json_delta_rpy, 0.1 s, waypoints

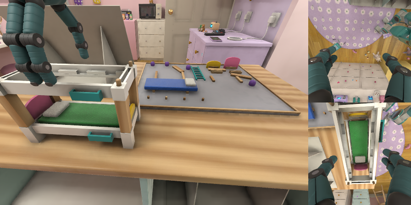R 462 -128 977, 0 -1 -100, -64 76 0, 110, tips 0 -64 145, 12 63 147, -12 63 147. L 300 389 1097, 0 0 -100, -76 -65 0, 112, tips 0 66 145, 12 -64 147, -12 -64 147. Base. Head -46 35. Camera 170 -63 1059, 57 -59 -57, -72 -70 0

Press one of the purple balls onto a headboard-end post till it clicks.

{"right": {"position": {"x": 0.1, "y": 0.1, "z": 7.9}, "rotation": {"roll": 0.0, "pitch": 0.1, "yaw": -0.1}, "thumb": {"thumb_x": 0.0, "thumb_y": 0.1, "thumb_z": 0.1}, "index": {"index_x": 0.0, "index_y": 0.7, "index_z": -0.1}, "middle": {"middle_x": 0.0, "middle_y": 0.1, "middle_z": -0.1}}, "left": {"position": {"x": -0.1, "y": -0.6, "z": 0.4}, "thumb": {"thumb_x": 0.0, "thumb_y": -0.1, "thumb_z": 0.0}, "index": {"index_x": 0.0, "index_y": -0.8, "index_z": -0.2}, "middle": {"middle_x": 0.0, "middle_y": -0.8, "middle_z": -0.2}}, "base": {"forward": 0.3, "left": 0.4, "turn_left": 0.0}}
